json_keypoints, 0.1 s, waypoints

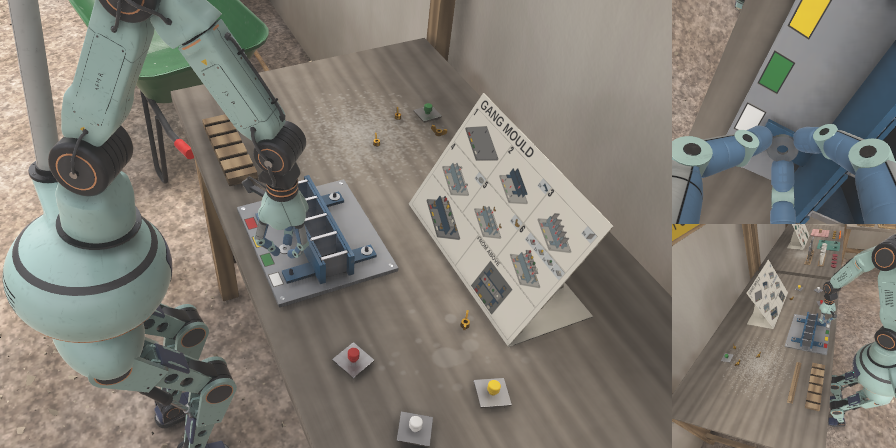R 248 -240 74, -1 1 -100, 99 -13 -1, 19, tips 0 -19 146, 14 9 146, -15 8 146. Base. Camera -124 -1120 1076, 35 62 -70, 87 -49 0
{"arm": {"points": [249.8, -241.8, 194.3, 229.0, -237.9, 74.6, 267.6, -243.0, 74.0], "thumb": [0.0, -18.8, 145.8], "index": [14.3, 8.7, 145.8], "middle": [-15.1, 7.5, 146.4]}, "base": [0.0, 0.0, 0.000]}

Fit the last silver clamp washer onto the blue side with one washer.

{"arm": {"points": [247.5, -259.7, 177.3, 235.1, -259.4, 57.3, 259.7, -262.0, 57.3], "thumb": [0.0, -11.7, 142.6], "index": [6.3, 1.7, 141.8], "middle": [-5.7, 1.6, 141.9]}}
